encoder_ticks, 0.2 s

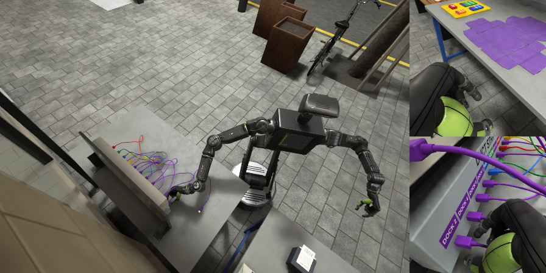R joints 39 61 -51 61 12 -62 157, 517 -704 59, 66 -36 -66, -49 -87 -1, 15, tips 15 26 125, 15 69 126, 6 43 73, -10 40 63, -22 40 56. L joints -43 59 48 122 60 -53 64, 399 458 180, 40 -44 -81, -74 -67 0, 18, tips 15 -24 124, 15 -70 125, 7 -43 74, -10 -41 66, -21 -39 59. Torso joints 456. Base. Camera 839 -520 1310, -57 -3 -82, -17 98 8
2493,2742,1466,2738,2182,1338,3833,15,15,26,125,15,69,126,6,43,73,-10,40,63,-22,40,56,1555,2716,2598,3431,2736,1448,2778,18,15,-24,124,15,-70,125,7,-43,74,-10,-41,66,-21,-39,59,456,0,0,2048

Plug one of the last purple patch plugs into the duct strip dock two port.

2470,2781,1464,2870,2194,1246,3864,19,15,24,125,15,71,125,6,43,74,-10,40,64,-21,39,58,1555,2716,2598,3431,2736,1449,2778,18,15,-24,124,15,-70,125,7,-43,74,-10,-41,66,-22,-39,59,456,0,0,2047
